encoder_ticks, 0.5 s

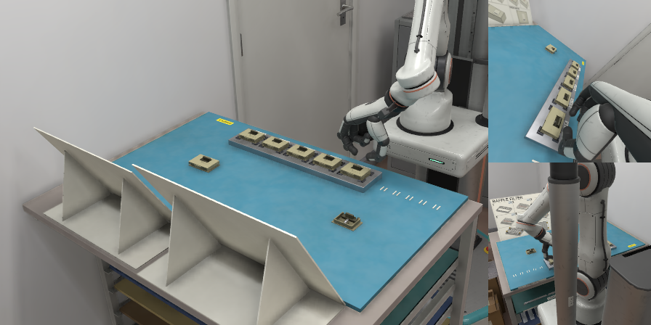R joints -22 -3 134 -60 85 110, 406 -5 67, 1 -1 -100, -8 -100 1, 15, tips 24 41 155, 24 92 157, 9 62 105, -14 57 94, -30 55 85. Torso joints 427. Base. Camera 1663 766 904, -62 -60 -50, -66 74 -7
1802,2017,3568,1363,3012,3302,15,24,41,155,24,92,157,9,62,105,-14,57,94,-30,55,85,427,0,0,2048

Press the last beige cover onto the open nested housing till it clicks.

1820,2068,3555,1364,2965,3331,15,24,40,154,24,92,156,9,62,105,-14,57,94,-30,56,85,428,0,0,2048
